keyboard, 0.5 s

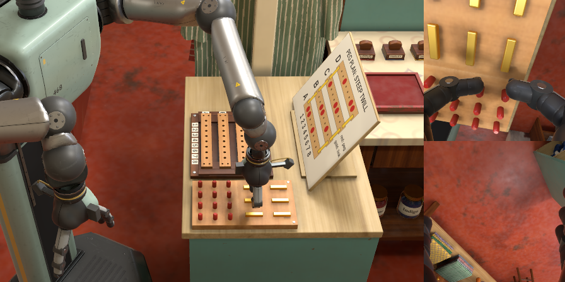R -255 1018 811, 0 100 0, 44 0 90, 126, tips 0 -75 145, 23 74 147, 0 74 147, -23 74 147. L 123 1236 1144, -1 100 7, 10 7 -99, 20, tips 0 20 129, 23 -100 132, 0 -18 131, -23 -103 129. Base. Camera 1300, 1 67 74, 100 -1 0

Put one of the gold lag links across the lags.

L> d6 f32 s12 e4 x1
